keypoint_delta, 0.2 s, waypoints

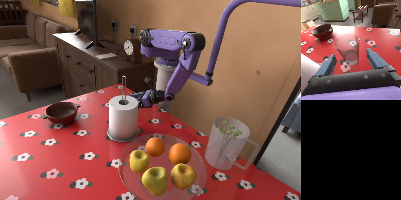R -62 502 811, -87 42 24, 27 -1 96, 94. Camera 560, 5 51 86, 100 -9 0

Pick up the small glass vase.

R475512507504500518494500481
